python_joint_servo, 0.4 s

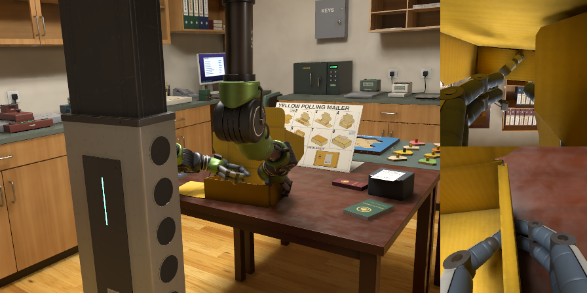R joints -6 -11 80 61 -43 39, 498 -114 28, 68 3 -73, 5 -100 2, 4, tips 0 -13 145, 12 8 147, -12 8 146. L joints 4 6 47 107 -53 131, 484 28 68, 3 -97 -24, 100 3 1, 25, tips 0 21 145, 12 -21 146, -12 -20 147. Torso joints 764. Base. Camera -773 -715 501, 81 54 -21, 55 -84 -4
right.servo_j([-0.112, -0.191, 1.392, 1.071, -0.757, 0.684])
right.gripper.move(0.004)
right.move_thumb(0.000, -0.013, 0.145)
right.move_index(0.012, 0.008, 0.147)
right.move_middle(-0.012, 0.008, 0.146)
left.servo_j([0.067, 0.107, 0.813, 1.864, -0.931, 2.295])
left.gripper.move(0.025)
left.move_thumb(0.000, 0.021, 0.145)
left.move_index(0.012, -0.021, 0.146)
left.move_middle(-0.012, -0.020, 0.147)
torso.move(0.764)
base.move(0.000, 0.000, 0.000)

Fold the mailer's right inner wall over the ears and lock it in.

right.servo_j([-0.113, -0.208, 1.326, 1.295, -0.677, 0.381])
right.gripper.move(0.000)
right.move_thumb(0.000, -0.004, 0.141)
right.move_index(0.012, 0.000, 0.143)
right.move_middle(-0.012, 0.001, 0.144)
left.servo_j([0.068, 0.118, 0.779, 1.883, -0.946, 2.287])
left.move_thumb(0.000, 0.021, 0.146)
left.move_middle(-0.012, -0.021, 0.147)
torso.move(0.763)
